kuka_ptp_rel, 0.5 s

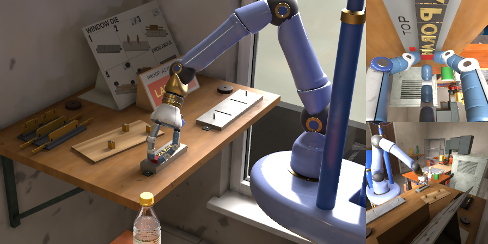R joints -10 20 29 114 37 37 -150, 370 371 44, -9 57 -82, -92 28 29, 17, tips 0 -20 147, 16 10 147, -10 6 145. Torso joints 367. Base. Camera -629 1480 911, 56 -69 -45, -77 -64 2

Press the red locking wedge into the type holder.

PTP_REL {A1 -0.04, A2 -1.16, A3 -0.13, A4 -0.72, A5 -0.51, A6 1.56, A7 1.27}
GRIP(45.9)
SET_thumb({thumb_x 0.0, thumb_y -14.9, thumb_z 0.1})
SET_index({index_x 12.2, index_y 7.4, index_z -0.8})
SET_middle({middle_x -16.5, middle_y 9.6, middle_z 1.9})
